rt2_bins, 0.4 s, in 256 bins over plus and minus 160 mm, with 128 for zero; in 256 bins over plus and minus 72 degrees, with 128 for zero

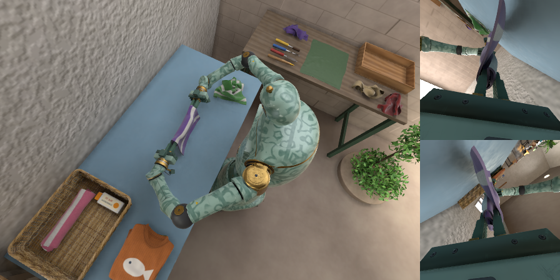R 496 -113 131, 1 100 -8, -90 4 43, 13. L 501 127 133, 0 -100 -8, 91 3 -42, 14. Base. Camera 268 528 1148, 5 -44 -90, -93 -35 12

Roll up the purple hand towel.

0 128 128 128 126 189 122 240 128 128 128 130 188 134 238 128 128 128
